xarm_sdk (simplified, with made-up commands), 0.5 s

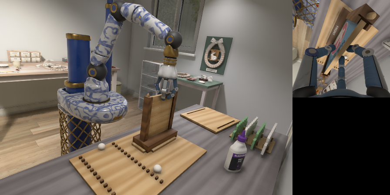R 469 110 1046, 0 -2 -100, 100 0 0, 31, tips 0 -26 146, 19 12 145, -19 12 146. Base. Camera 908 -501 1277, -64 71 -31, 71 69 11
arm.set_servo_cartesian([468.6, 110.0, 1045.6, -179.8, 1.2, 90.2])
arm.set_gripper_position(183)
arm.move_thumb(0.0, -25.6, 146.2)
arm.move_index(18.7, 11.9, 145.1)
arm.move_middle(-18.6, 12.1, 145.5)
base.move(0.0, 0.0, 0.0)

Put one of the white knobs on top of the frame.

arm.set_servo_cartesian([467.8, 108.0, 1069.8, -179.9, 1.2, 90.2])
arm.set_gripper_position(220)
arm.move_thumb(0.0, -26.9, 146.2)
arm.move_index(23.7, 13.6, 146.0)
arm.move_middle(-23.7, 13.6, 146.3)
base.move(0.1, -0.1, 0.0)
